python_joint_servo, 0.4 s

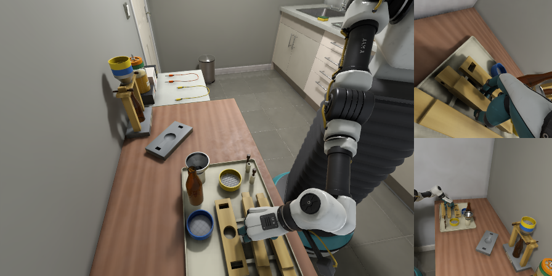R joints 45 -1 28 -42 -69 74, 584 -322 32, -18 -9 -98, 46 -89 0, 28, tips 15 24 124, 24 67 125, 6 67 126, -10 40 65, -21 39 59. Torso joints 435. Base. Camera 816 -357 619, -66 -30 -69, -39 92 -3
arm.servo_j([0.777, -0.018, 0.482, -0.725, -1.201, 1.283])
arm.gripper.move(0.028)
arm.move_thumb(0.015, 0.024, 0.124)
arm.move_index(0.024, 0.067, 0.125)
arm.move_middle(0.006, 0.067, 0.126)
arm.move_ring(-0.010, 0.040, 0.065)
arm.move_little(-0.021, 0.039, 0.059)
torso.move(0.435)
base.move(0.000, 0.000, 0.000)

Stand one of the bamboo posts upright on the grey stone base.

arm.servo_j([0.758, -0.020, 0.572, -0.716, -1.264, 1.230])
arm.gripper.move(0.011)
arm.move_thumb(0.020, 0.067, 0.105)
arm.move_index(0.021, 0.045, 0.117)
arm.move_middle(0.005, 0.046, 0.116)
arm.move_ring(-0.010, 0.040, 0.061)
arm.move_little(-0.020, 0.040, 0.056)
